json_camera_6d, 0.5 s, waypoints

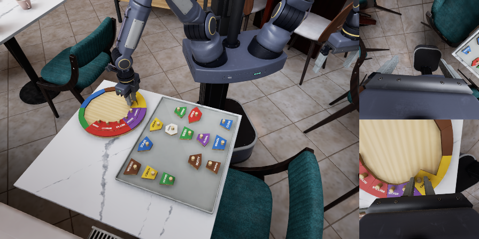R -212 -84 1034, 0 64 77, 43 -69 57, 24. L 527 -184 810, 0 64 77, -98 17 -14, 110. Base. Camera 1532, 0 -64 -77
{"right": {"position": [-0.212, -0.084, 1.034], "rotation": [-0.901, -0.334, 0.276, 0.433, -0.694, 0.575], "gripper": 0.024}, "left": {"position": [0.527, -0.184, 0.810], "rotation": [0.221, 0.752, -0.621, -0.975, 0.172, -0.138], "gripper": 0.110}, "base": [0.000, 0.000, 0.000]}

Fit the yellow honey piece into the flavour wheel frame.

{"right": {"position": [-0.195, -0.062, 0.985], "rotation": [-0.975, -0.170, 0.142, 0.222, -0.752, 0.621], "gripper": 0.032}, "left": {"position": [0.528, -0.184, 0.810], "rotation": [0.221, 0.751, -0.622, -0.975, 0.172, -0.139], "gripper": 0.110}, "base": [0.000, 0.000, 0.001]}
